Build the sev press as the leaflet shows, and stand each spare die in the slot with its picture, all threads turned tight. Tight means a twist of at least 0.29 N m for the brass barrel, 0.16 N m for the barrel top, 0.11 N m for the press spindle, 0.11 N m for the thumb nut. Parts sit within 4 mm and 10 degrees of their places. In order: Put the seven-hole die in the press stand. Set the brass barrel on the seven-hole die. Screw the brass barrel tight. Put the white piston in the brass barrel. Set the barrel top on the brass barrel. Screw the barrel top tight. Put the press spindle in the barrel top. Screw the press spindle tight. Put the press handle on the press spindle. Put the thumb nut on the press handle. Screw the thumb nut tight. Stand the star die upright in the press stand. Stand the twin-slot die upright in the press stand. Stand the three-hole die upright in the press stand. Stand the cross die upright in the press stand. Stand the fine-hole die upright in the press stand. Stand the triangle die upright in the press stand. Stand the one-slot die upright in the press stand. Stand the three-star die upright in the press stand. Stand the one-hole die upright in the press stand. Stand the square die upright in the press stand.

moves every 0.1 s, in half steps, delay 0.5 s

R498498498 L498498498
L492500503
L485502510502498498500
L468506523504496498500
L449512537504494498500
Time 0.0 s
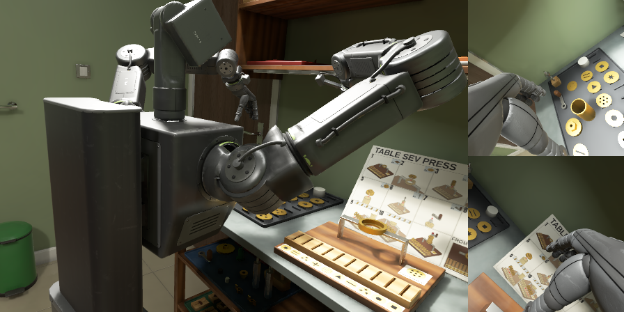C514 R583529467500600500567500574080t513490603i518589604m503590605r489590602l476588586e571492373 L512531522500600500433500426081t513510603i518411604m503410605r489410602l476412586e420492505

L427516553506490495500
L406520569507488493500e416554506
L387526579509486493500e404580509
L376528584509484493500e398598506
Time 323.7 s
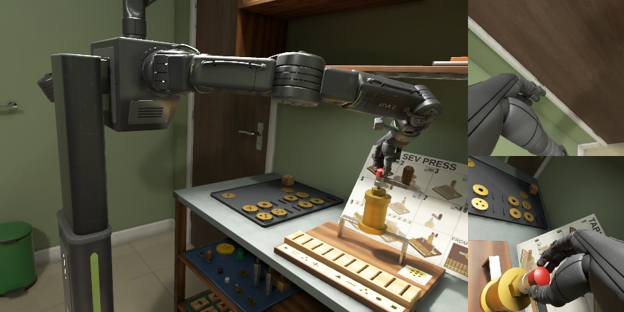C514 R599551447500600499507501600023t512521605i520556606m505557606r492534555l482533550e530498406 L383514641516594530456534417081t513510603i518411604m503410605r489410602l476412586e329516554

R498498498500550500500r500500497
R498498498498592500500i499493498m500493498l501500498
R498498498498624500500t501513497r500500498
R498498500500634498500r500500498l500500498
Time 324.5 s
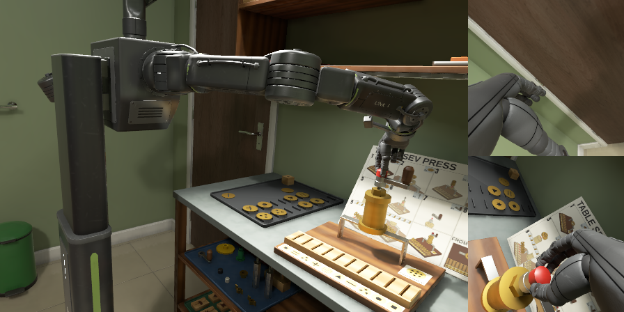C514 R600552447499600498537502593019t513523604i521554605m505555605r492534552l483533547e526497401 L383514641516594530456534417081t513510603i518411604m503410605r489410602l476412586e329516554

R502496500501594494500
hold
Rr500501499l500501499
R500496498498506500500
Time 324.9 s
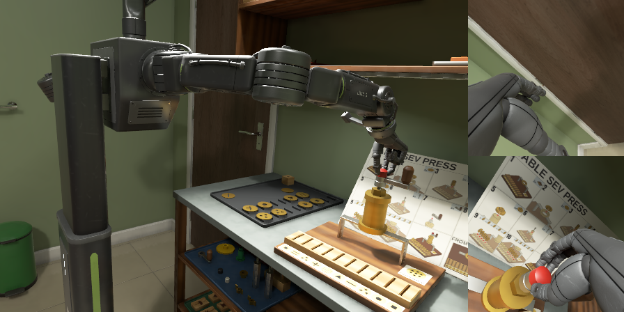C514 R599552447498600498592503539018t512523604i521553605m505555605r492534550l482533545e520497393 L383514641516594530456534417081t513510603i518411604m503410605r489410602l476412586e329516554

hold
hold
Rm500494498r499501499
Rt501507498i499498499m500497499r500501500
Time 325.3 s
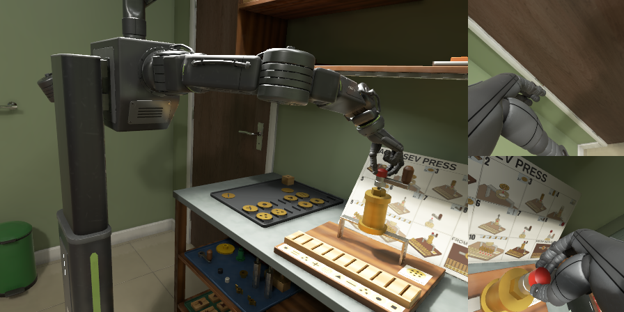C514 R600552447500600500600500490018t512522605i520553605m505554605r492534548l482534544e522497396 L383514641516594530456534417081t513510603i518411604m503410605r489410602l476412586e329516554

R498498498500492500500t501500500i500501500m499500500r500499500
R498498500500456502500t500499500i500501500m500501500r500499500
R496498500500412502500t500499500i500502500m500502500
R496498498502380502500t500499500i500502500m500502500
R498498496502366500500t500497500i500504500m500503500
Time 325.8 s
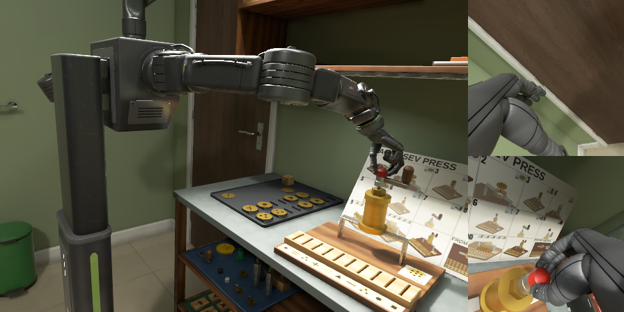C514 R600552447500600499599500489019t512522605i520552605m505554605r492535548l482535543e523497396 L383514641516594530456534417081t513510603i518411604m503410605r489410602l476412586e329516554

R500498496504364498500t500496500i500507500m500505500r500500502l500498502
R500498498504362498500r500500505l500499504
R500496500504362498500t501499500
R500494502506366499500l500500502
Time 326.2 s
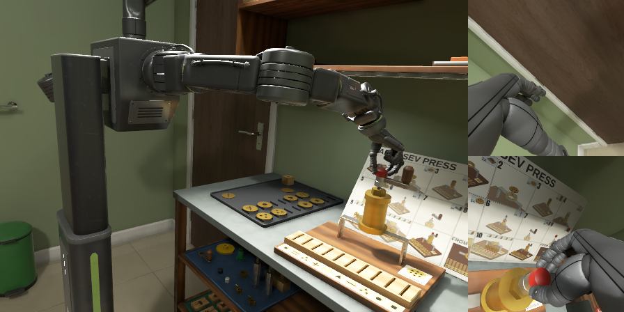C514 R600552447499600499600502509022t512520605i520554605m505556605r492534547l482535543e522497394 L383514641516594530456534417081t513510603i518411604m503410605r489410602l476412586e329516554

R498494504506402497500r500500502l500500501
Rl500500501
Rr500500502l500500501
Rr500500502l500500501
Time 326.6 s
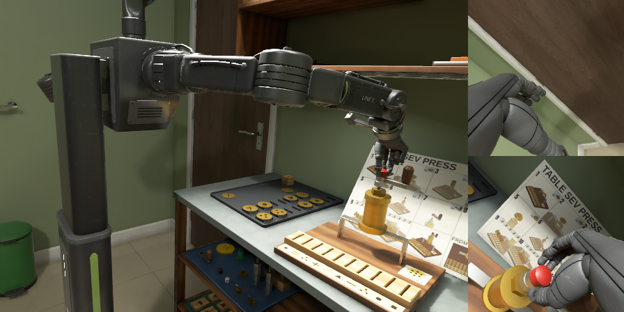C514 R599552446498600498565503576031t512517605i520561605m505561605r492534550l482533545e522498394 L383514641516594530456534417081t513510603i518411604m503410605r489410602l476412586e329516554

Rr500500502l501499503
hold
Rt500506500i500495500m500495500
hold
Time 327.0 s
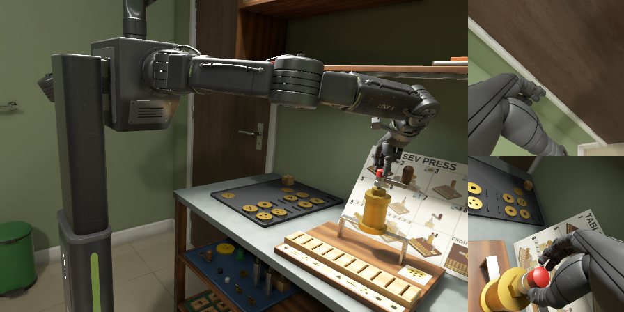C514 R600551447500600500511500599032t513517605i520562605m505562605r492534553l482533547e529499405 L383514641516594530456534417081t513510603i518411604m503410605r489410602l476412586e329516554

Rt500506500i500495500m500495500
Rt500501500i500495500m500494500
Ri500495500m500495500
Ri500495500m500499499
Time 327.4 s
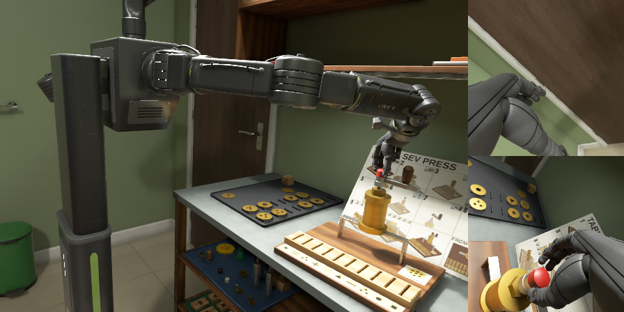C514 R599551447500600500509500600032t513517605i520562605m505562605r492534555l482533550e529499405 L383514641516594530456534417081t513510603i518411604m503410605r489410602l476412586e329516554

Ri499494500m500500499
Rt500507499i499499500m500497499
Rt501513497i499497499m500494499r500500498l500500498
Rt501511497i499498498
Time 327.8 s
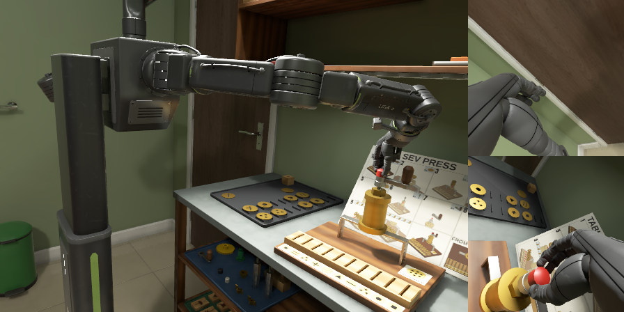C514 R599551447500600500509500600022t513521605i520556605m505556606r492534556l482532550e529499405 L383514641516594530456534417081t513510603i518411604m503410605r489410602l476412586e329516554

R500500498500524500500t501511497i499496498m500494498r500500497l501500498
R500500498498566500500i499495498l501500498
R500500498498604500500r500500498
R498498496500626500500t500512497r500500498l500500498
R498498498502634498500t500513497m499493498r500500498l500500498
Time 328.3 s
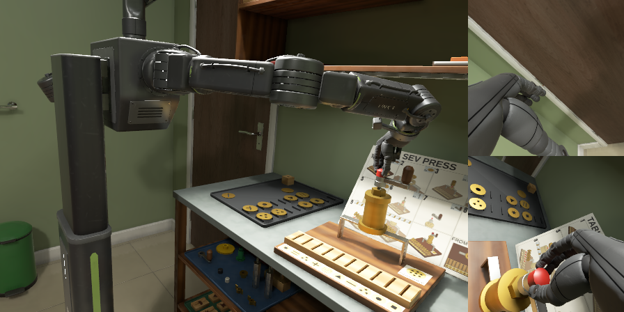C514 R599551447500600500509500600020t513521605i520553606m505554606r492534555l482532550e529499405 L383514641516594530456534417081t513510603i518411604m503410605r489410602l476412586e329516554

R498500498502636496500t500514496i499494498m499492497r500500498
R500498498502636496500i499493498r500500498l500500498
R500498498502638496500m500491496r500500498l500501498e513492515 Le500502500
R502496498501616494500
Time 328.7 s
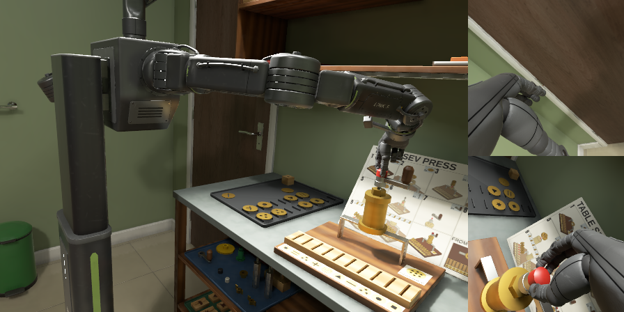C514 R600552447499600498537502593019t513521605i520553605m506554605r492534552l483533547e525499399 L383515641516594530456534417081t513510603i518411604m503410605r489410602l476412586e329516554

R502496498499574494500r500501498
hold
hold
R498496496500504500500
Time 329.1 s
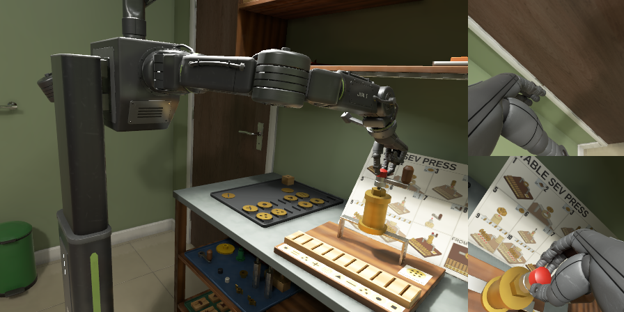C514 R599552447498600498591503541018t512523604i520553605m505555605r492534550l482533545e520498393 L383514641516594530456534417081t513510603i518411604m503410605r489410602l476412586e329516554

Rm500492497r499501499l500501500
hold
Rt501511498i499496499m500494498r500501500
R498498498t500504499i500499499m500498499r501500500
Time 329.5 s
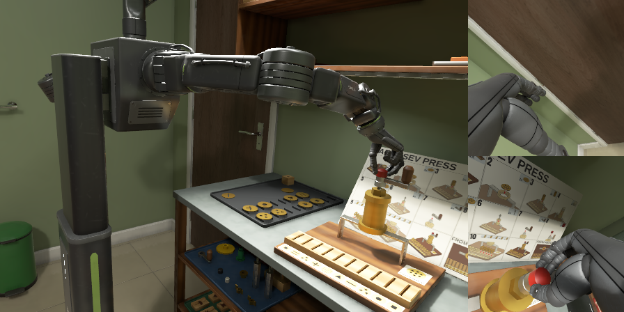C514 R600552447500600500600500492018t512522604i520552605m505554605r492534548l482534544e523497396 L383515641516594530456534417081t513510603i518411604m503410605r489410602l476412586e329516554

R498498498500492500500t500499500i500501500m500501500r501499500l500499500
R498498498500456502500t500499500i500501500m500501500r500499500
R496498498500414502500t500498500i500502500m500502500
R496498498500382502500t500498500i500502500m500502500
R498498496502370500500t500496500i500506500m500506500r500500501l501500501
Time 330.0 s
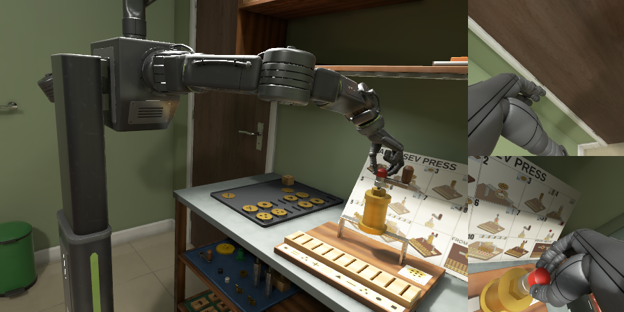C514 R600552447500600500600500490019t512521605i520553605m505554605r492535547l482534543e523497396 L383514641516594530456534417081t513510603i518411604m503410605r489410602l476412586e329516554

R500498498504366498500t500497500i500506500m500505500r500500503l500500501
R500496498504366498500t500499500i499505500r500499503l500499504
R500496500504364498500r500499505
R500494502506370499500i500501500
